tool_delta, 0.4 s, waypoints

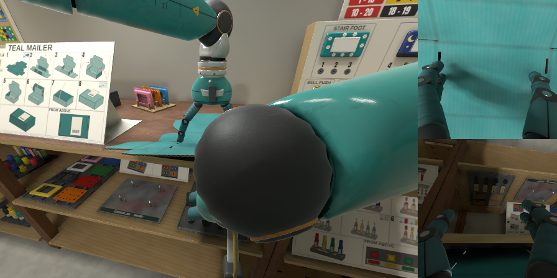R 32 259 192, 2 86 51, -100 1 3, 112, tips 0 -65 146, 12 64 147, -12 64 147. L 5 184 354, -1 100 1, 100 1 -1, 126, tips 0 79 143, 12 -78 144, -12 -78 145. Base. Head 3 29. Camera 1070, 0 48 88, 100 0 0

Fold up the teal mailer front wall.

R505500510500500500501t500500500i500500500m500500500 L493501534500499500500t500500500i500500500m500500500 B500500500
